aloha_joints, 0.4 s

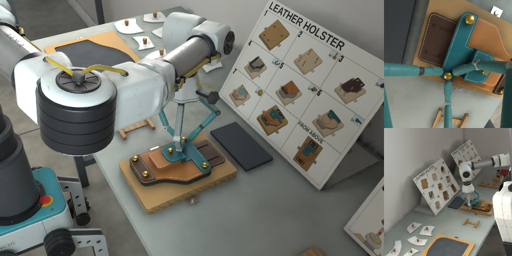R joints 77 78 -79 111 -100 89 41, 424 -386 18, -7 -10 -99, -99 14 6, 20, tips 0 -17 167, 14 8 167, -14 8 167. Torso joints 248. Base. Camera 91 -1044 704, 36 67 -64, 88 -47 0
[1.340, 1.363, -1.377, 1.933, -1.747, 1.559, 0.714, 0.12, 0.000, -0.017, 0.167, 0.014, 0.008, 0.167, -0.014, 0.008, 0.167, 0.248, 0.000, 0.000, 0.000]

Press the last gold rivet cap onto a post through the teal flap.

[1.340, 1.364, -1.377, 1.932, -1.747, 1.559, 0.713, 0.07, 0.000, -0.017, 0.167, 0.008, 0.005, 0.167, -0.009, 0.005, 0.167, 0.248, 0.000, 0.000, 0.000]
